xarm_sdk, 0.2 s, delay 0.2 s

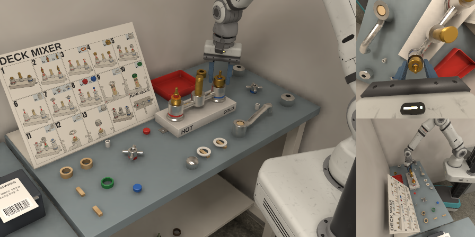R 585 124 104, -1 0 -100, 45 90 0, 44. Camera -453 610 725, 78 -27 -57, -29 -95 4
arm.set_servo_cartesian([585.3, 124.2, 104.4, -180.0, -0.5, 153.5])
arm.set_gripper_position(336)

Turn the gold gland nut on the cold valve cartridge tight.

arm.set_servo_cartesian([585.4, 123.2, 104.1, -180.0, -0.5, 153.5])
arm.set_gripper_position(244)
